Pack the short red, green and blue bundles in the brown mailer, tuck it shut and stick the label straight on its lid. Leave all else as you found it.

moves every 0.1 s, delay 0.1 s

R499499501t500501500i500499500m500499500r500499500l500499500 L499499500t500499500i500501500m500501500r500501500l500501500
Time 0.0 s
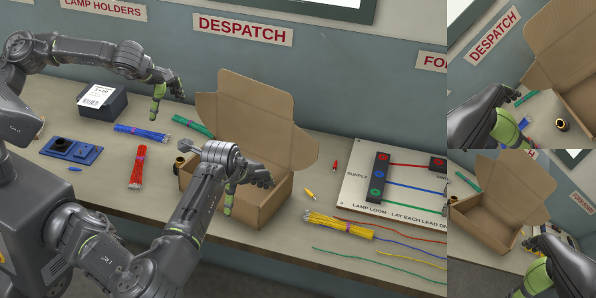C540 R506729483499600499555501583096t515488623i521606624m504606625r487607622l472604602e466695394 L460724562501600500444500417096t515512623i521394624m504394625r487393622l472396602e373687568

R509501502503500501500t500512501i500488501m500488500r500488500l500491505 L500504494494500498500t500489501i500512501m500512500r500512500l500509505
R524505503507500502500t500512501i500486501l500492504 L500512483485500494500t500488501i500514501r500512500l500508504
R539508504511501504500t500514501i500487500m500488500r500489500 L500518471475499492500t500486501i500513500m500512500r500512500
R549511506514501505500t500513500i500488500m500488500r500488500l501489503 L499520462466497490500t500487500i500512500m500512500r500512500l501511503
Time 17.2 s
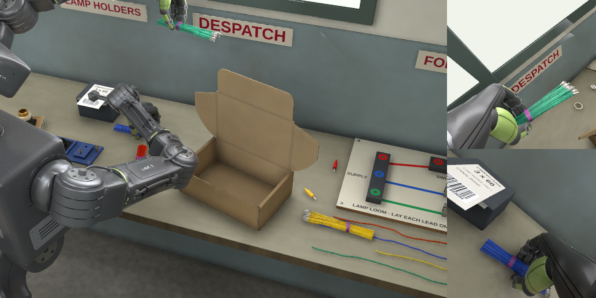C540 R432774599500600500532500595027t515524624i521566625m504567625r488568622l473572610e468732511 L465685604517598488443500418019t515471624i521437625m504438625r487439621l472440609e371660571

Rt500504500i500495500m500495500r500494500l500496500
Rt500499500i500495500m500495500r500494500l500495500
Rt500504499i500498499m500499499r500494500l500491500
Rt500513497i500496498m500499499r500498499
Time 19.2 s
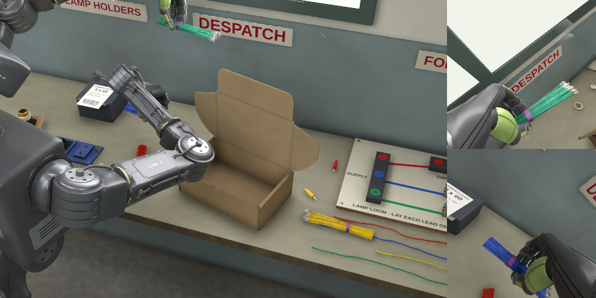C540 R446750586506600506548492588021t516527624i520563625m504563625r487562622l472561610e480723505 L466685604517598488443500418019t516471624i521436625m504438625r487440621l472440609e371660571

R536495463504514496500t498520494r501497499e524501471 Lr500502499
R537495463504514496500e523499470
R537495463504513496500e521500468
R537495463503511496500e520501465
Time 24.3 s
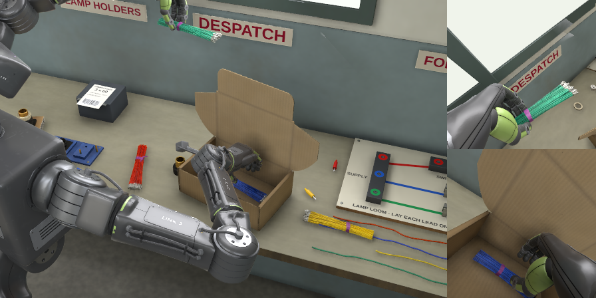C540 R506757538516596523555472579038t515520624i521573625m504573625r487573621l472576610e501716432 L466685604516598488443500418019t516471624i521436625m504438625r488440621l472440609e371660571

R494456489
R495467487
R496480487
R498490492
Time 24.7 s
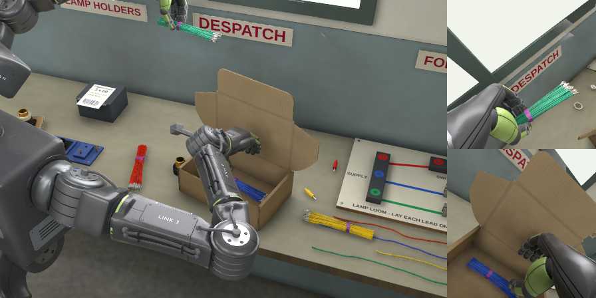C540 R504743533516596523555472579050t515514624i521579625m504579625r487580621l472582610e500709428 L466685604517598488443500418019t516471624i521436625m504438625r488440621l472440609e371660571

hold
hold
R498499500
hold
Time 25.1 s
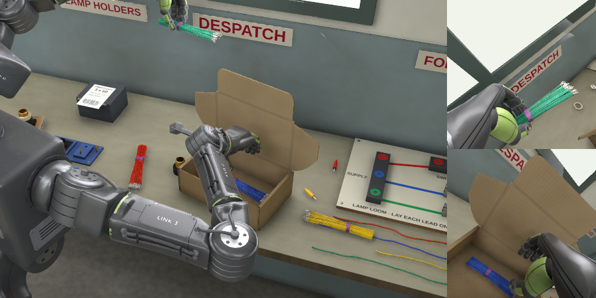C540 R504743533516596523555472579050t515514624i521579625m504579625r487580621l472582610e500709427 L466685604516598488443500418019t516471624i521436625m504438625r488440621l472440609e371660571

B499495500
B497486499
B494476499
B492467499
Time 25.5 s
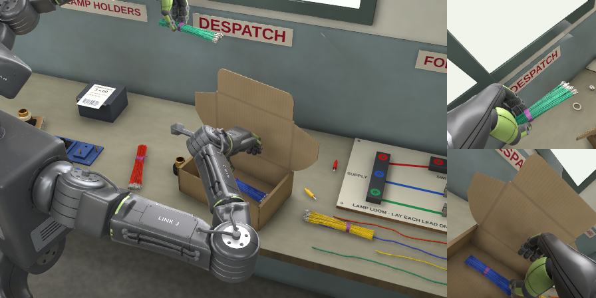C540 R507743529516596522555472579050t515514624i521579625m504579625r487580621l472582610e504709423 L469686600517598488443499418019t516471624i521436625m504438625r488440621l472440609e375660567

B490459499
B489452498
B487447498
B487444498
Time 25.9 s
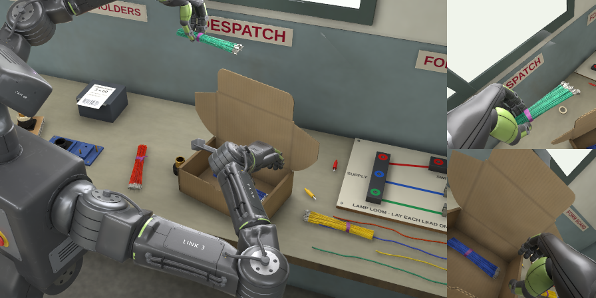C540 R522743512516596523555472578050t515514624i521579625m504579625r487580621l472582610e517709407 L484685584517598488442500418019t516471624i521436625m504438625r488440621l472440609e389660552

B486443498
B486443497
B487444497
B488448498
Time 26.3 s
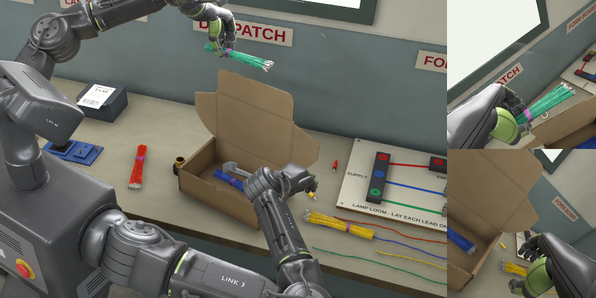C540 R540743492516596523556472578050t515514624i521579625m504579625r487580621l472582610e534709387 L503685564516598488442500419019t516471624i521436625m504438625r488440621l472440609e407660533

B489453499
B490460499
B492468499
B494477499
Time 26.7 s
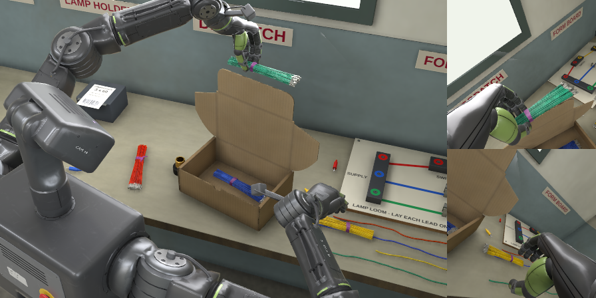C540 R553743478516596523556472578050t515514624i521579625m504579625r487580621l472582610e547709374 L515685550516598488441500419019t516471624i521436625m504438625r488440621l472440609e419660520

B497486499
hold
hold
hold
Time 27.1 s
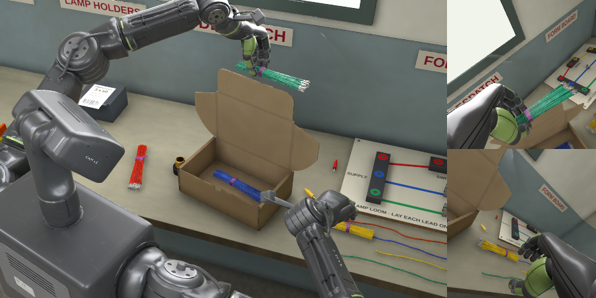C540 R555743476516596523556472578050t515514624i521579625m504579625r487580621l472582610e549709371 L518685548516598488441500419019t516471624i521436625m504438625r488440621l472440609e422660517

hold
hold
hold
hold
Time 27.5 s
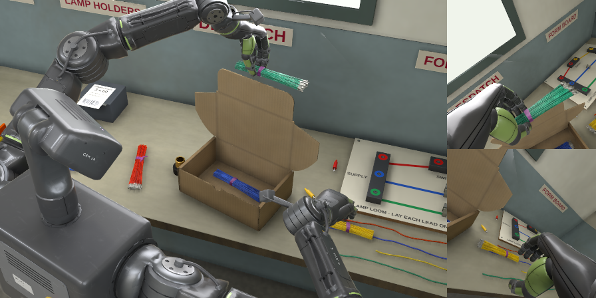C540 R555743475516596523556472578050t515514624i521579625m504579625r487580621l472582610e549709370 L518685547516598488441500419019t516471624i521436625m504438625r488440621l472440609e422660517

hold
hold
hold
R500496506502499504500t500506500i500495500m500492500r500492500l500493500 L490507493496498499500
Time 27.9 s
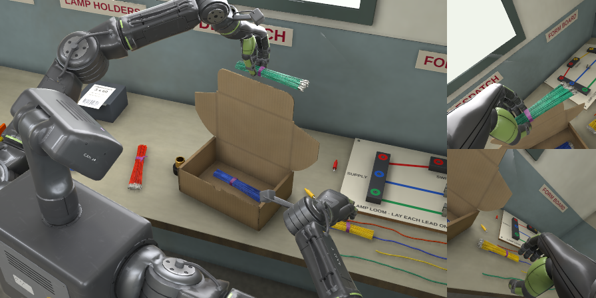C540 R555743476517596522556472578050t515514624i521579625m504579625r487580621l472582610e549709370 L518685547516598488441500419019t516471624i521436625m504438625r488440621l472440609e422660517

R502493513504498509500m500490500r500490500l500490500 L481516486491496498500
R503490520505498512500i500495500m500495500r500495500 L472523482487494497500
R503488524505497514500t500504500i500495500m500496500r500497500 L468527480485493497500
R503488525506497515500t500504500i500495500m500498500 L468531479485493498500e463508517
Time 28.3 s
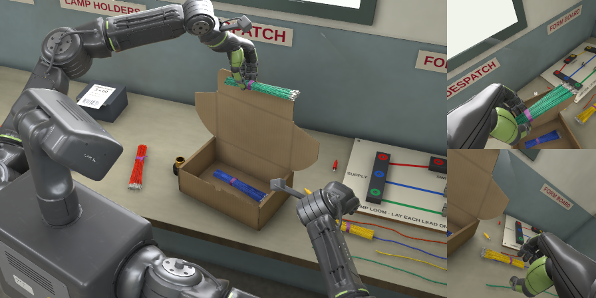C540 R556740484499596529558477578037t515520624i521573626m504571625r487572621l472572610e550710375 L508695540522594473448488416019t516471624i521436625m504438625r488440621l472440609e408661525

R504489524507497516500t500504500 L470534479486494498500e467509514
R504489523507497516500t500505499i500497499m500498499 L474539482491497500500
R504489524506497515500t500501500i500499500m500499500 L479543487495499502500
R504489525506497515500m500501500 L487546494501502505500t499484496i500509498m500506498r500502499
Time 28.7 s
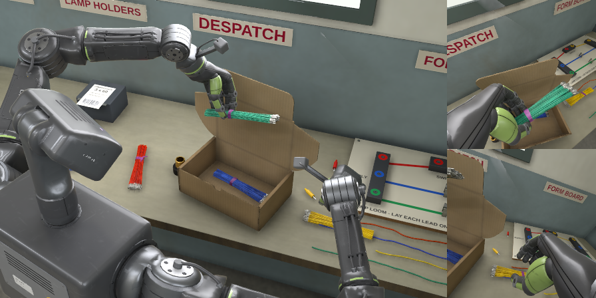C540 R557735495475590537559484579028t515525624i521568625m504568625r487570621l472572610e552713383 L497712532524589462453476415019t516471624i521436625m504438625r488440621l472440609e396666531

R504489525507497515500i500501500m500501500 L493548499506505507500t498487497i500507498m500505498r500501500e506511504
R503490524507497515500 L498548502509507508500e514509502
R503490524507497515500 L501547503511508508500t499485496e519510501
R503490524506497515500 L501547504512508508500t500483495i500508498r500502499e520512500
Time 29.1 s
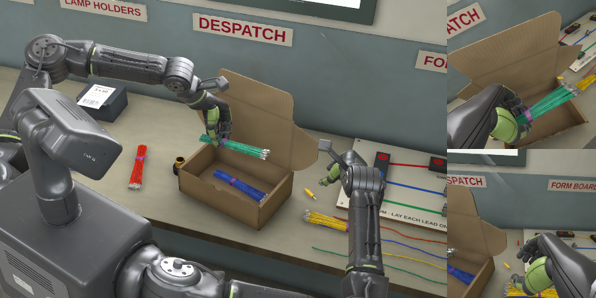C540 R558730506453577543558490581030t515524624i521569625m504569625r487570621l472572610e552716393 L496733533510595471448481417019t515472624i521437625m504438625r487439621l472440609e400671532

R503491524506497515500 L500546503510506506500t500485496i500507498e519514500
R502490525506497515500 L498544501506504504500t500483495i500508498
R502491523506497514500 L497541499t501481494i499509497m500506497
R501493518505498511500 L497539498501500500500t500483495i499508497
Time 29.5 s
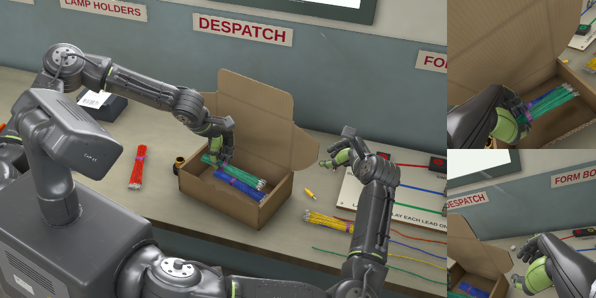C540 R559726517435561546555496583030t515524624i521569625m504569625r487570621l472572610e551720406 L496753534502598480443485419019t515472624i521437625m504438625r487439621l472440609e406678533

R500494512503499508500 L497537497t500486496i499506498m500505498r500501500e509518502
R499496505 L497532497e509515501
R499498501501500501500 L498526498
L499520499i500507498
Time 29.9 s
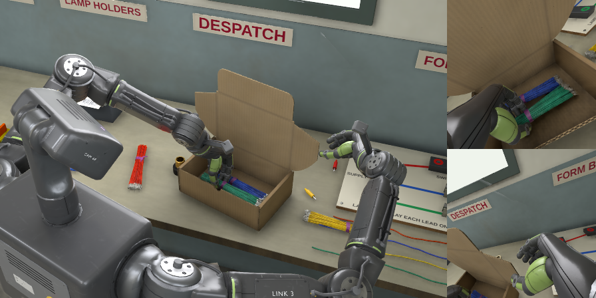C540 R560725520430554547555498584030t515524624i521569625m504569625r487570621l472572610e550721410 L495768534502598481443485419019t515472624i521437625m504438625r487439621l472440609e409685534

L499515500t500490498i500505499m501504499
L498507501t500497499i500502499m500501499r500501500
L498502500t500501500i500499500m500499500r500499500l500499500
Lt500503500i500496500m500497500r500497500l500496500
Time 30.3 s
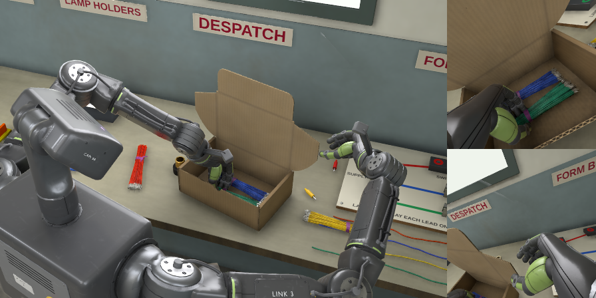C540 R560725520430554547555497584030t515524624i521569625m504569625r487570621l472572610e550721410 L495772534502598481443486419021t515473625i521436625m504437625r487439622l472440609e410688534

Lt500504500i500494500m500495500r500495500l500494500
Lt500506499i500493500m500491500r500491500l500488500
Lt500503500m500490501
Li500498500m500491501l500493500
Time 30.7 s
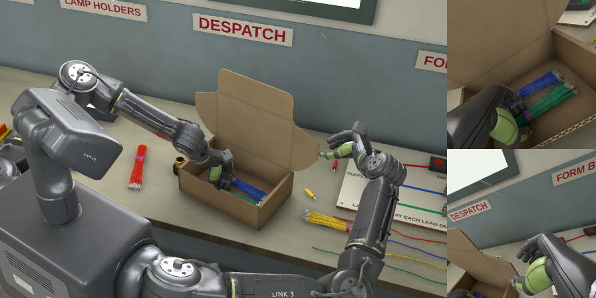C540 R560725520430554547555497584030t515524624i521569625m504569625r487570621l472572610e550721410 L495772534502598481444486419034t515479624i521429625m504431624r487430621l472429610e410688534

Lr500498500
Lt500499500m499494501
hold
hold
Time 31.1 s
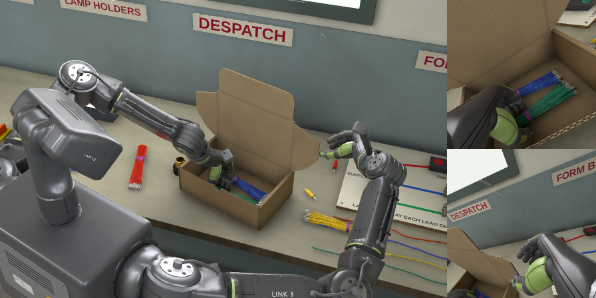C540 R560725520430554547555497584030t515524624i521569625m504569625r487570621l472572610e550721410 L495772534502598481444486419035t515478624i521429625m504427624r487428622l472426610e410688534

Lm500497502
Lm500498502
hold
Lm500499501
Lm500499501
L498499499
L498488500m500499501
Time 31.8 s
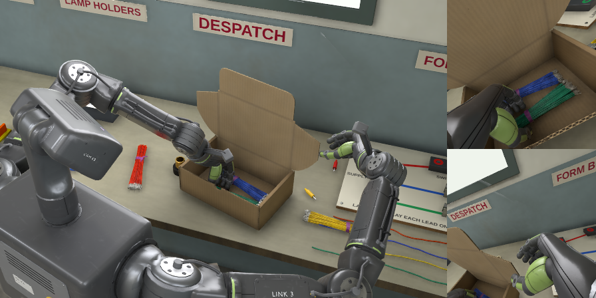C540 R560725520430554547555497584030t515524624i521569625m504569625r487570621l472572610e550721410 L495772534502598481444486419035t515478624i521429625m504427625r487428622l472426610e410688534

L499473501
L501458502m500502500e494477497
R498498499 L499450504500501500500t500506500i500494500m500496499r501494500l500494500e491473496
L486455507501506500500t500508500i500492500m500494499r501492500l500492500
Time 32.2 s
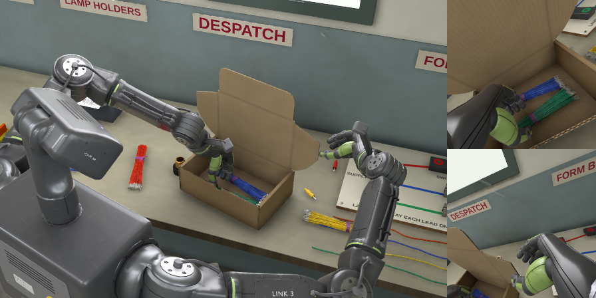C540 R560725520430554547555497584030t515524624i521569625m504569625r487570621l472572610e550721410 L496759535502598481443486419035t515478624i521428625m504427626r487428622l472426610e407679533

L469466511501510499500
L456481514502514498500r500497500
L450494515502517498500e443503506
L452500515502518498500
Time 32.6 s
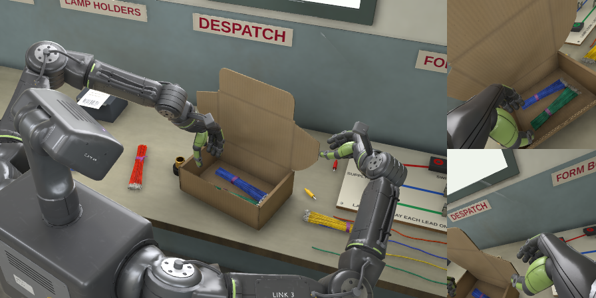C540 R559725520430554547555497584030t515524624i521569625m504569625r487570621l472572610e550721410 L482747540501599484430489429050t515485624i521421625m504421625r488420622l472418610e385676536

L458501515503518498500
L463502515504519499500
L465502515504519499500
L467502515504519499500
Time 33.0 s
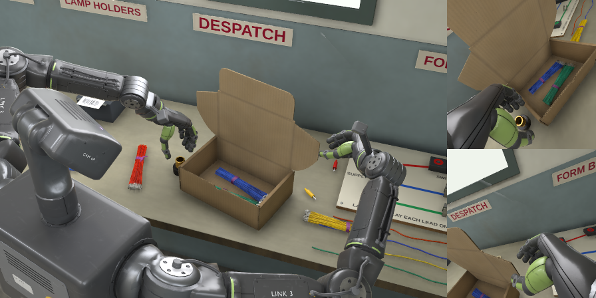C540 R559725520430554547555497584030t515524624i521569625m504569625r487570621l472572610e550721410 L464748547499599488414493450050t515486624i521421625m504421625r488420622l472418610e366682535

L468503515504519499500
L469504515504519498500e473512493
L468506516504519498500
L466510516505519499500
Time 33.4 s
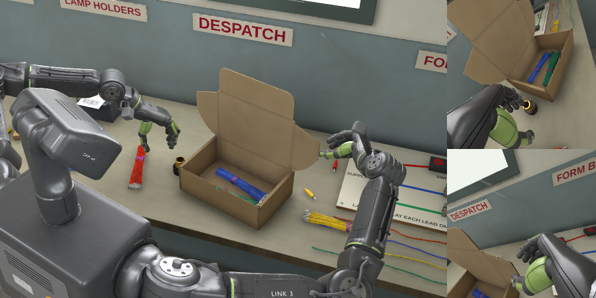C540 R559725520430554547555497584030t515524624i521569625m504569625r487570621l472572610e550721410 L450750554499600494403498476050t515486624i521421625m504421625r488420622l472418610e353688532

L465514516505518499500
L470515513503514499500
L478512510502510499500
L488507505
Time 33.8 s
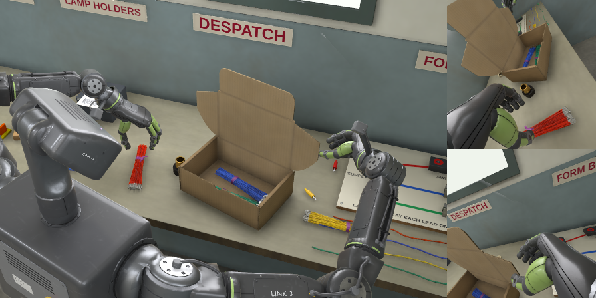C540 R559725520431554547555497584030t515524624i521569625m504569625r487570621l472572610e550721410 L437756560500600499400500499050t515486624i521421625m504421625r488420622l472418610e346695529

hold
hold
hold
hold
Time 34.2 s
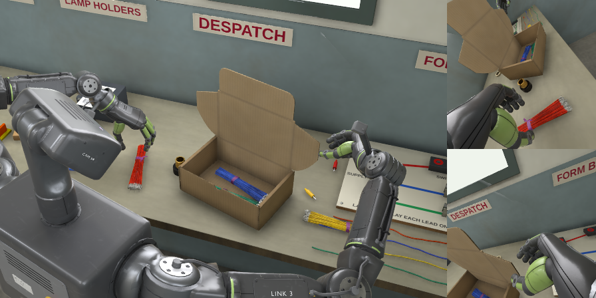C540 R559725520430554547555497584030t515524624i521569625m504569625r487570621l472572610e550721410 L435757561500600499400500501050t515486624i521421625m504421625r488420622l472418610e346695529

hold
L500510501501501500500
L500522502
L500527502
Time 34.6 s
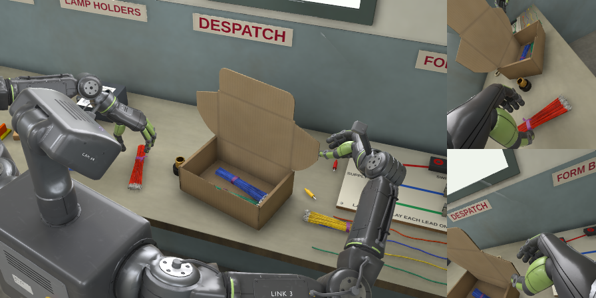C540 R559725520431554547555497584030t515524624i521569625m504569625r487570621l472572610e550721410 L435762562500600500400500502050t515486624i521421625m504421625r488420622l472418610e347697529

L500525501t500496500i500504500m500504500r500504500l500504500e508504504
L500521500500501500500t500493500i500503500m500501500e507504504
L499516500t500497500i500503500m500503500
L499513499t500493499i500503500
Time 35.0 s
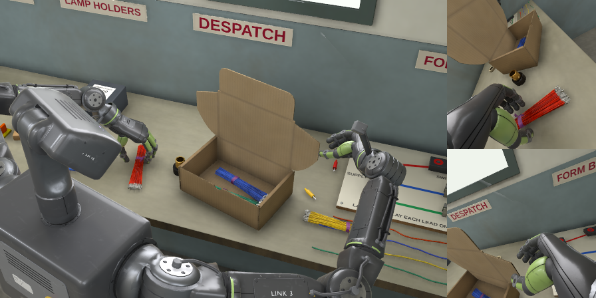C540 R559725520431554547555497584030t515524624i521569625m504569625r487570621l472572610e550721410 L435772563500600500400500503042t515481624i521424625m504423625r488424622l472422610e349699531

L500509499t500501500i500500501m501500500
L500504499i500500501m500501500
Li500499500
Lt500497500i500506499m500505500r500505500l500504500
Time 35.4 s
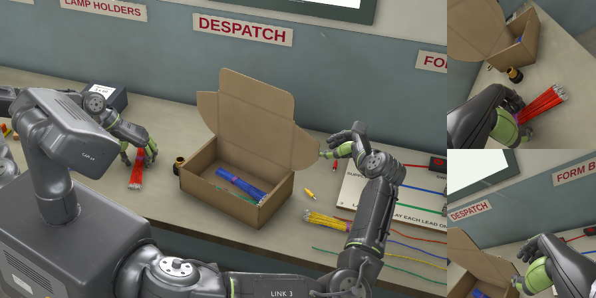C540 R559725520431554547555497584030t515524624i521569625m504569625r487570621l472572610e550721410 L436774563501600500400501503040t515480624i521426626m504424625r488424622l472422610e349700531

Lt500496500i500506500m500505500
Lm500505500r500505500l500504500
L499502499t500496500i500505500m500505500r500505500l500504500
Lt500496500i500506500m500505500r500505500l500505500
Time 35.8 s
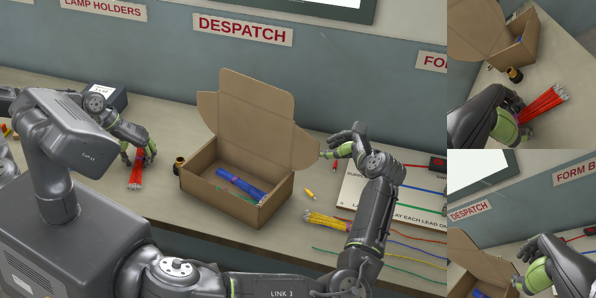C540 R559725520430554547555497584030t515524624i521569625m504569625r487570621l472572610e550721410 L436774563500600500400500503032t515478624i521431626m504431625r488431622l472427610e350700531

Lt500496500i500506500m500505500r500505500l500505500
Lt500495500i500506500m500505500r500505500l500506500
Lt500495500i500507500m500505500r500505500l500506500
Lt500495500i500508499m500505500r500505500l500506500
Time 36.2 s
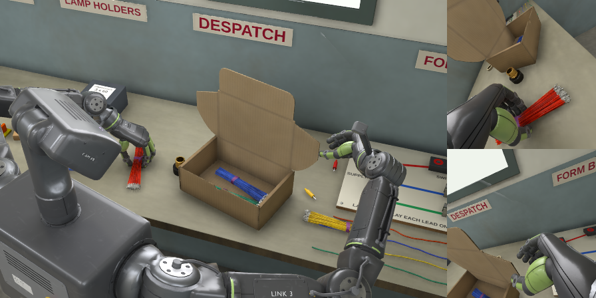C540 R559725520430554547555497584030t515524624i521569625m504569625r487570621l472572610e550721410 L436774563501600500400501503023t515475625i521436626m504437625r488437622l472435610e350700531

Lt500499500i500503499m500505500r500505500l500506500
Lt500491498i500507498m500501499r500506500l500506500
Lt501482495i499510496m500502498r500502499
Lt501476492i499514495m500504497r500503499
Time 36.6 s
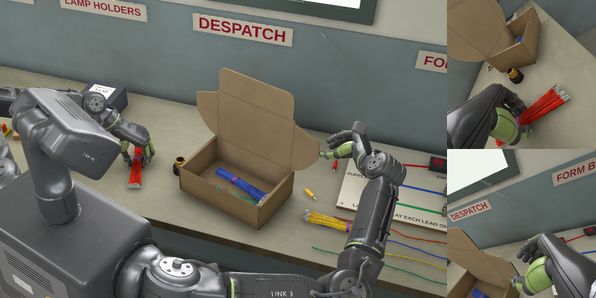C540 R559725520430554547555497584030t515524624i521569625m504569625r487570621l472572610e550721410 L436774563501600500400501503021t516474625i521438626m504439625r488441622l472442610e350700531

hold
Lt501477493i500515495m500505498
Ll500501500
hold
L498500498
L498488498
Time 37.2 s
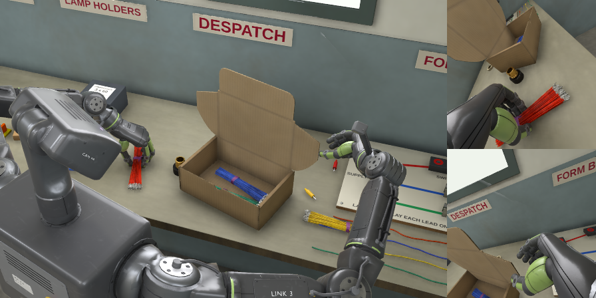C540 R559725520430554547555497584030t515524624i521569625m504569625r487570621l472572610e550721410 L436774563501600500400501503020t516473624i522438626m504439625r487440622l472443610e349700531

L499472498
L505456497500498500500r501504498
L511452494500497500500e500482499
L525460489500494499500e509480503
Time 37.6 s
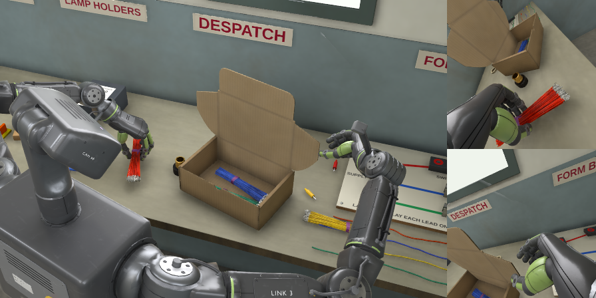C540 R559725520431554547555497584030t515524624i521569625m504569625r487570621l472572610e550721410 L437761562500600500400500501020t516473624i522438626m504439625r488441622l472443610e348695530

L538472484500491499500
L545483481500488499500
L548489480501487499500
L548492479500487498500e539482510
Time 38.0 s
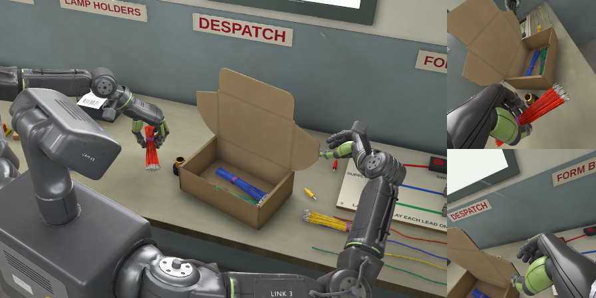C540 R559725520430554547555497584030t515524624i521569625m504569625r487570621l472572610e550721410 L453751556501600501401501487020t516473624i522438626m504439625r488441622l472443610e359687534

L548492479500487498500e543480508
L548492479500487498500e546483506
L548493479500487498500e549485503
L547493480500487498500
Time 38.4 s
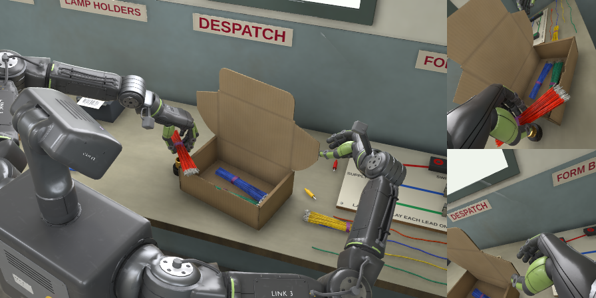C540 R559725520430554547555497584030t515524624i521569625m504569625r487570621l472572610e550721410 L475748547503600502405504469020t516474624i522438626m504439625r488441622l472443610e378680536

L547492480500487499500
L547492480500487499500
L544493482501488498500e551494491
L535494485501490498500
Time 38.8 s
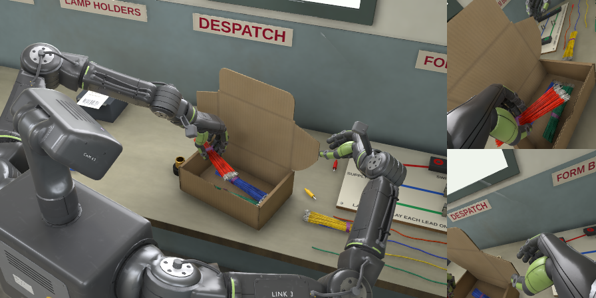C540 R560725520430554547555497584030t515524624i521569625m504569625r487570621l472572610e550721410 L496745539505600503413505451020t516474624i522438626m504439625r488441622l472443610e400676534

L523495489500493499500
L510497495
L502498499500499499500
hold
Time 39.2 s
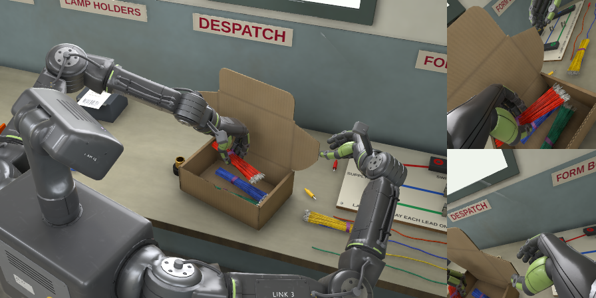C540 R560725520430554547555497584030t515524624i521569625m504569625r487570621l472572610e550721410 L505744535505600504417506444020t516474624i522438626m504439625r488441622l472443610e407676532

hold
L499513500
L499527502
L499535503t499477493m501504499r500503499
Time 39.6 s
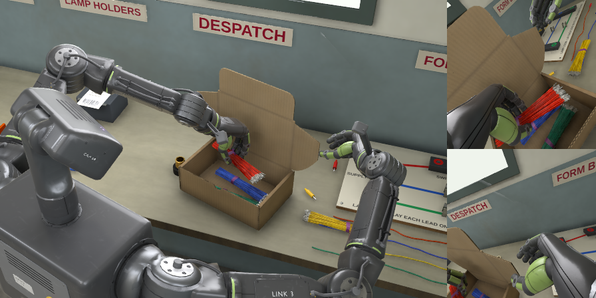C540 R559725520430554547555497584030t515524624i521569625m504569625r487570621l472572610e550721410 L505748535506600504417507444020t516474624i522438626m504439625r488441622l472443610e408680533

L499535503e508519502
L499532501
L499526500
L498520499
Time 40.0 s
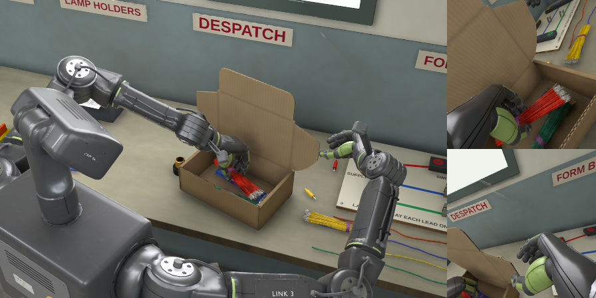C540 R560725520430554547555497584030t515524624i521569625m504569625r487570621l472572610e550721410 L505763536506600504417507444020t515473624i522438626m504439625r488440622l472443610e411688534

L498514500t500483495i499511497m500504499r500503499
L499507500t500494499i500504499m500501500r500501500
Lt500501500i500499500m500499500r500499500l500499500
Lt500503500i500497500m500497500r500497500l500496500
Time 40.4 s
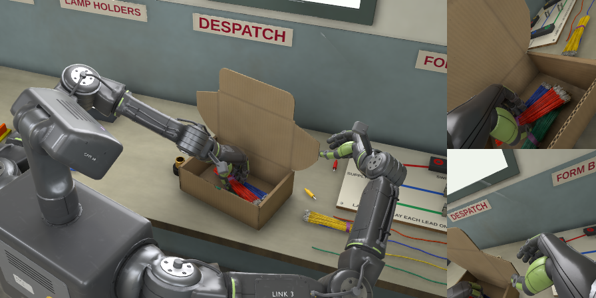C540 R559725520430554547555497584030t515524624i521569625m504569625r487570621l472572610e550721410 L505768536506600504417507444021t515474625i522438626m504438626r488439622l472443610e412691534

Lt500505500i500495500m500495500r500495500l500494500
Lt500506500i500492499m500492500r500491499l500486500
Li499494499m500494500r500492500
Li499497500r500495500l501492499
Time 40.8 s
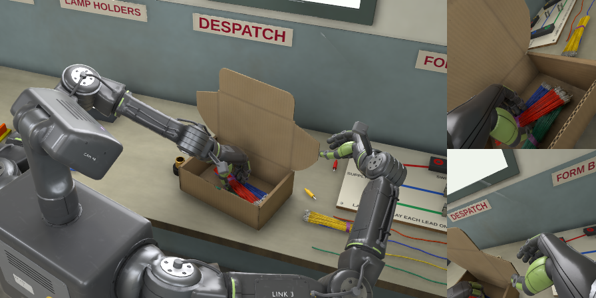C540 R560725520430554547555497584030t515524624i521569625m504569625r487570621l472572610e550721410 L505768536506600504417507444032t515478624i522430626m504431626r488432621l472432610e412691534

hold
Li500501500
Ll500499500
hold
Lt500501500
L498497500t500509500i500493500m500493500r500493500l500493500
